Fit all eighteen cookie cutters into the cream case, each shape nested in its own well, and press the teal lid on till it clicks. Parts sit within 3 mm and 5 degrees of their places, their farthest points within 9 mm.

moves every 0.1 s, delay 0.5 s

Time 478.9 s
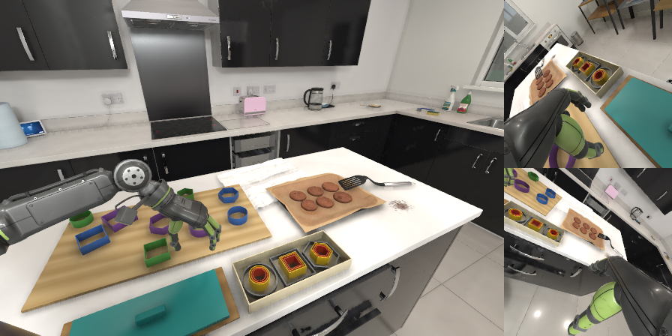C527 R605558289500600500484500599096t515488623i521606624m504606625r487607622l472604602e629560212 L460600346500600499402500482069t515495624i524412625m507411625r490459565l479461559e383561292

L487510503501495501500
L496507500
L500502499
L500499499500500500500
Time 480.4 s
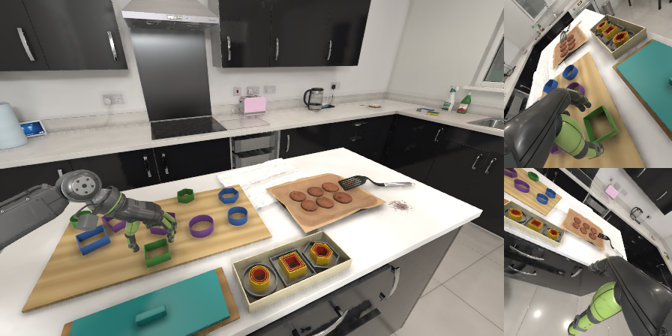C527 R605559289500600500484500599096t515488623i521606624m504606625r487607622l472604602e629560212 L436606353500600500411500454069t515495624i524412625m507411625r490460566l478461560e379565278

L501510498t500494500i500506500m500506501e500503499
L500507499t500498500i500501500m500501500e500504499
L500503500t500493500i500503500m500503500r500500499l501499498
L500501499i500505500m500505500r500500501l501500500
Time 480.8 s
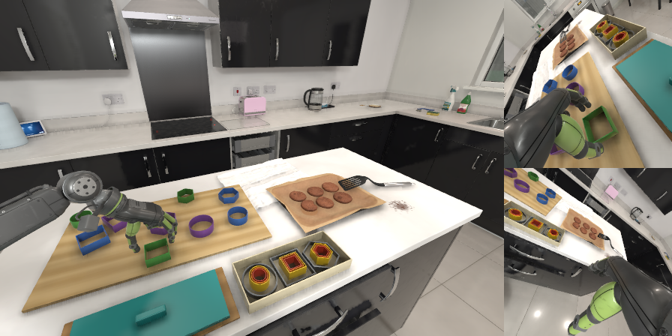C527 R605559289500600500484500599096t515488623i521606624m504606625r487607622l472604602e629560212 L436608353500600500411500454069t515495624i524412625m507411625r490460566l478461560e379565278

Li500505500m500505500
Lt500496500i500505500m500505500r500500501
Lt500497500i499500500m499500500
L500498499t501492500i500502500m500502500r500500497l500500498
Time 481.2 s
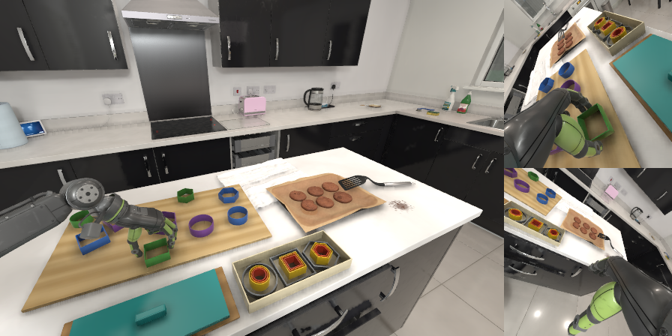C527 R605558289500600500484500599096t515488623i521606624m504606625r487607622l472604602e629560212 L436611353500600500411500454063t515492624i524414625m507414625r490460566l478461560e379566278

L500493499t501490499l501500497
L501485499i500504499m500504499r500500497
L505474498i499505499m500505499r500500497l501500497
L512467497i499506500r500500497
L528473496r500500497l500500497
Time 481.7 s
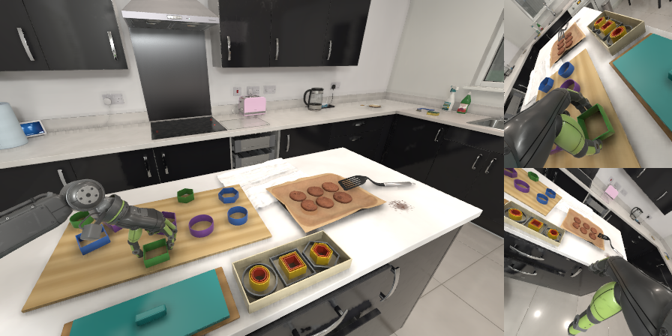C527 R605558289500600500484500599096t515488623i521606624m504606625r487607622l472604602e629560212 L436612352500600500411500454057t515489625i524417626m506417625r490460566l479461560e379566278

L544483495500501500500
L551492495r500500497l500500498
L553497494500501500500
L553499494t500491499r500499497l500499498
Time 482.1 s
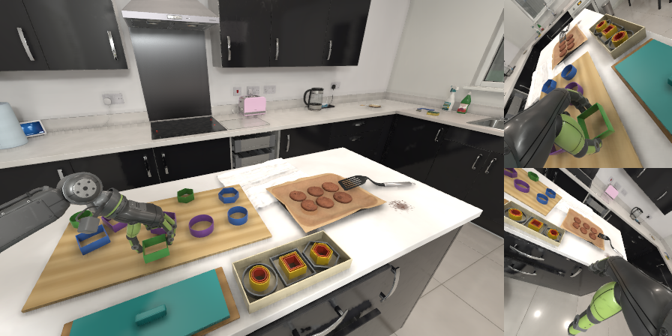C527 R605558289500600500484500599096t515488623i521606624m504606625r487607622l472604602e629560212 L438604352500600500411500454055t515488624i524418625m507417625r490460562l479461556e380565279

L553499493501501499500
L553499493501501499500
L553499493500501500500
L552498493500501500500r499499499l500499499
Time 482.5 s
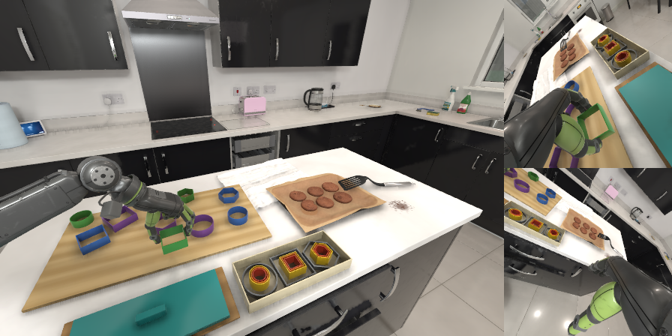C527 R605558289500600500484500599096t515488623i521606624m504606625r487607622l472604602e629560212 L456597350500600500411500455055t515488624i523418626m507418625r490460559l479461554e383561291

L552498493500501499500e533487536
L552498493500501499500
L552498493r500498499l500499500
L551501493500501499500
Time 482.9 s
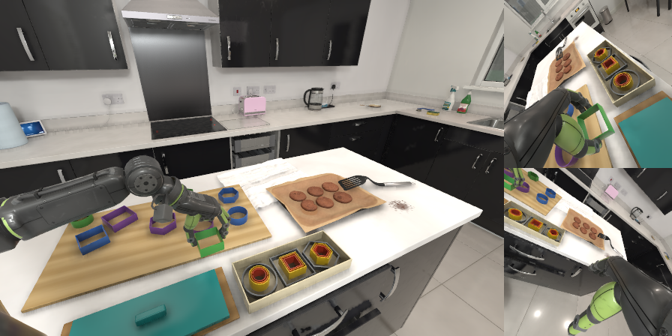C527 R605558289500600500484500599096t515488623i521606624m504606625r487607622l472604602e629560212 L480598348500600500410500457055t515488624i523418626m507418625r490459557l479460552e392557307

L549502493
L541506494500501499500
L531510496
L518511497
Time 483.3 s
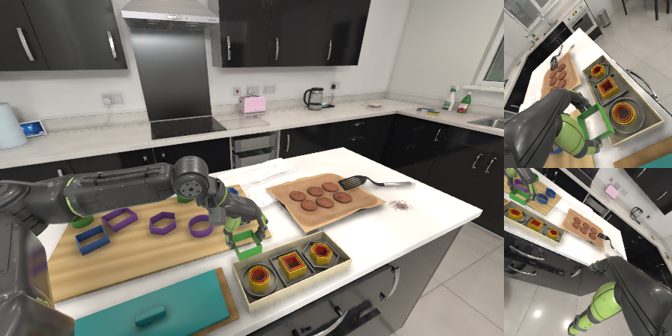C527 R604559289500600500484500599096t515488623i521606624m504606625r487607622l472604602e629560212 L502598345499600500409499458055t515488624i523418626m507418625r490458556l478459551e408552323

L507508498
L500504499
hold
hold
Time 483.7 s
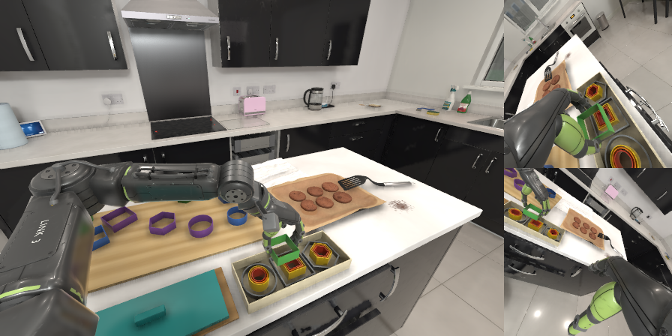C527 R604559289500600500484500599096t515488623i521606624m504606625r487607622l472604602e628560212 L522600342500600499409499460055t515488624i523418626m507418625r490457556l478459551e424551332

hold
hold
hold
hold
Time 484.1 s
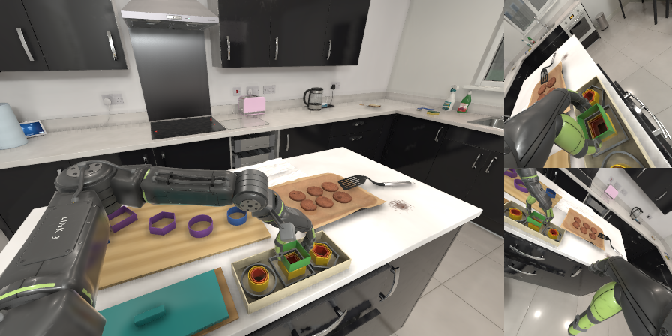C527 R604559289500600500484500599096t515488623i521606624m504606625r487607622l472604602e628560212 L526603342500600500409500460055t515488624i523418626m507418625r490457556l478458551e426552333

L498499500
hold
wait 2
L500501500500501500500
L500504500
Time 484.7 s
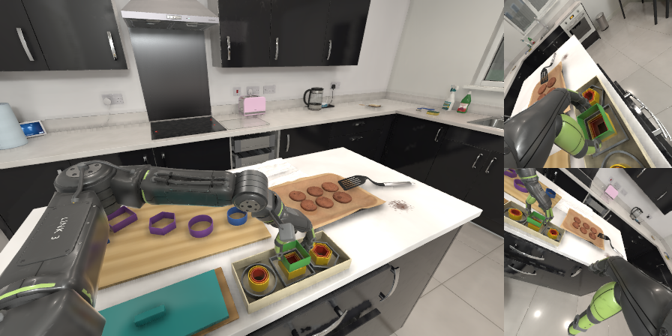C527 R604559289500600500484500599096t515488623i521606624m504606625r487607622l472604602e628560212 L525603342500600500409500460055t515488624i523418626m507418625r490457556l478459551e426552333

L500507499500501500500e503501501
L500510499e503502501
L499513499e503504501
L499514499e502506501
L499511499e501504500
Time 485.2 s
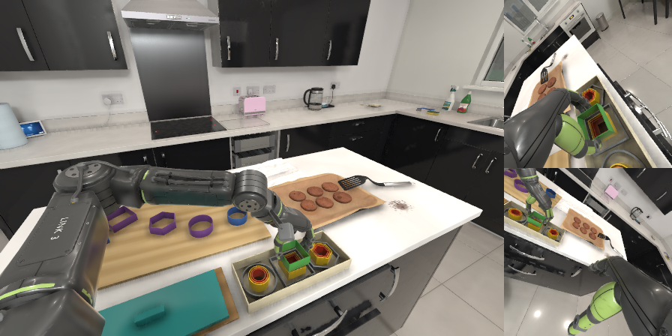C527 R604559289500600500484500599096t515488623i521606624m504606625r487607622l472604602e628560212 L525604343500600500408500460055t515488624i523418626m507418625r490457556l478459551e426552333

Re500502500 L499510499
L499504499
L500499500501500500500
Lt499491500i501504500
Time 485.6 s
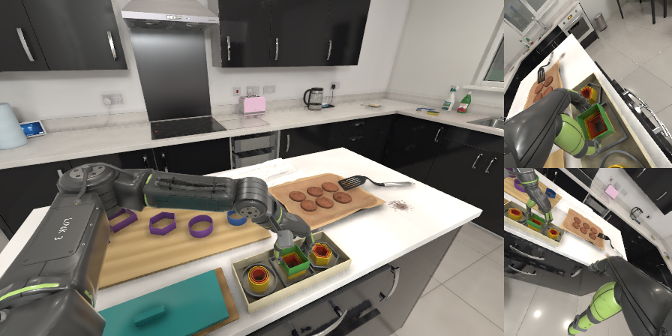C527 R604559289500600500484500599096t515488623i521606624m504606625r487607622l472604602e628560212 L525610342500600499408500461055t515488624i523418626m507418625r490457556l478458551e426554334

hold
Lt500493500i500503500m500503500
Lt501498500i499501500m500501500
L499498499t501501500i499499500m500499500
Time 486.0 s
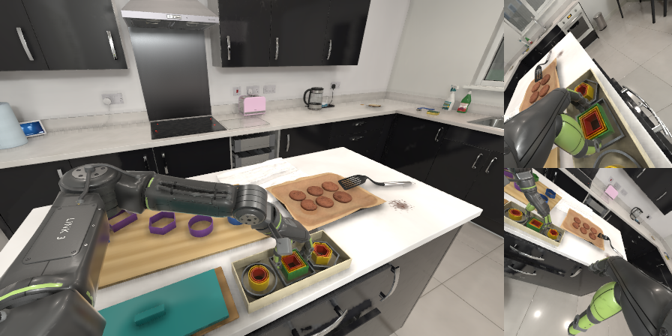C527 R604558289500600500484500599096t515488623i521606624m504606625r487607622l472604602e628559212 L525613343500600500408500461055t515488624i523418626m507418625r490457556l478458551e427554334

Lt501503500i499497500m500497500
Lt500503500i500496500m500496500
Lm500497500
L500498499t500505500i500496500m500496500r500502504l500501501
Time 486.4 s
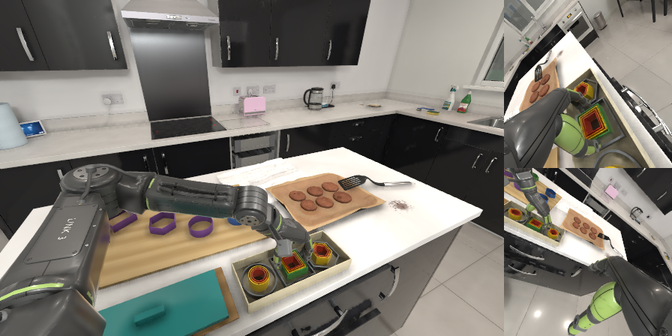C527 R604558289500600500484500599096t515488623i521606624m504606625r487607622l472604602e628559212 L525613343500600500408500461056t514488624i524418626m507417625r490457556l478458551e427553334

L500493499l501502505
L498486500r500502507l500501504
L493476504500498500500r500500504l501501503
L485471510500496500500t500499500i500499500m499500500r500501506l501501505
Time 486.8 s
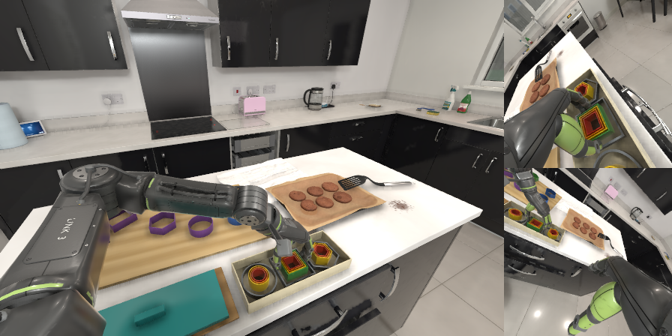C527 R604558289500600500484500599096t515488623i521606624m504606625r487607622l472604602e628559212 L525612343500600500408500461062t515491624i523414626m507414625r490457556l478458551e427553334

L473477520500493500500t501500500i500500499r500500502l500500502
L463488529500489500500r500500502l500500502
L459495534500487500500i500501500r500500501l500500501
L458498534500488500500
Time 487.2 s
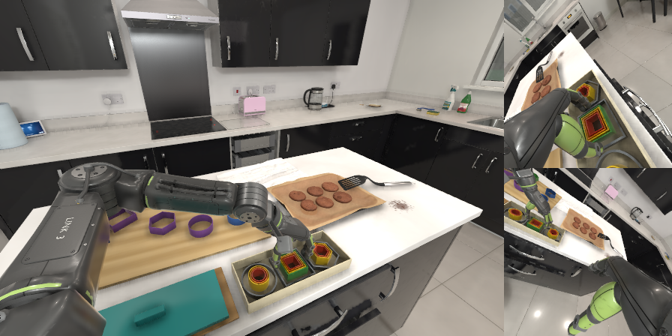C527 R604558289500600500484500599096t515488623i521606624m504606625r487607622l472604602e628559212 L525608343500600500408500461069t515495625i523411626m507411625r490459561l478460555e425551333

L458499534500488500500
L459500533500488500500
L460499533500488500500
L459499533500487500500
